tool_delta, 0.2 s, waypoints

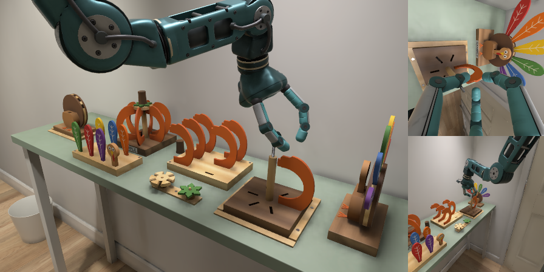R 161 224 529, 44 82 -35, 29 -50 -82, 28, tips 0 -22 152, 20 11 152, -19 11 152. Base. Camera 381, 0 37 93, 100 1 0

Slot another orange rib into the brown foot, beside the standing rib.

R507463465500501499499i500500500m500500500 B500500500
